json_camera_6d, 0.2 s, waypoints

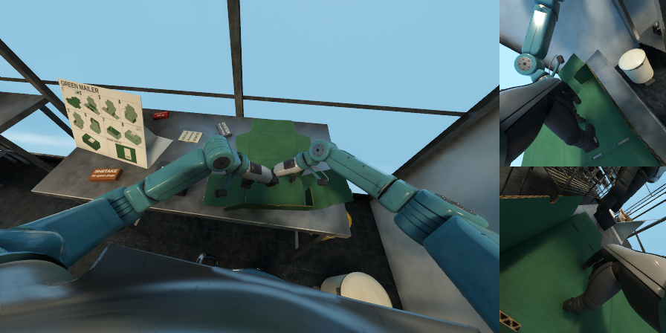R 125 56 684, 0 48 88, -100 -3 1, 49, tips 15 3 124, 16 90 125, 6 44 75. L 30 69 570, 0 48 88, -100 6 -3, 31, tips 16 -15 111, 16 -79 110, 6 -44 74. Base. Head 11 53. Camera 597, 0 -60 -80
{"right": {"position": [0.125, 0.056, 0.684], "rotation": [-0.032, 0.876, -0.481, -0.999, -0.028, 0.015], "gripper": 0.049, "thumb": [0.015, 0.003, 0.124], "index": [0.016, 0.090, 0.125], "middle": [0.006, 0.044, 0.075]}, "left": {"position": [0.030, 0.069, 0.570], "rotation": [0.066, 0.876, -0.478, -0.998, 0.059, -0.029], "gripper": 0.031, "thumb": [0.016, -0.015, 0.111], "index": [0.016, -0.079, 0.110], "middle": [0.006, -0.044, 0.074]}, "base": [0.000, 0.000, 0.000], "head": [0.191, 0.927]}

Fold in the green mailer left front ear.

{"right": {"position": [0.127, 0.065, 0.694], "rotation": [-0.035, 0.873, -0.486, -0.999, -0.025, 0.028], "gripper": 0.050, "thumb": [0.015, 0.004, 0.124], "index": [0.015, 0.094, 0.125], "middle": [0.006, 0.044, 0.075]}, "left": {"position": [-0.007, 0.069, 0.550], "rotation": [0.322, 0.794, -0.516, -0.947, 0.265, -0.183], "gripper": 0.032, "thumb": [0.015, -0.014, 0.109], "index": [0.016, -0.079, 0.109], "middle": [0.006, -0.044, 0.074]}, "base": [0.000, 0.000, 0.000], "head": [0.190, 0.927]}
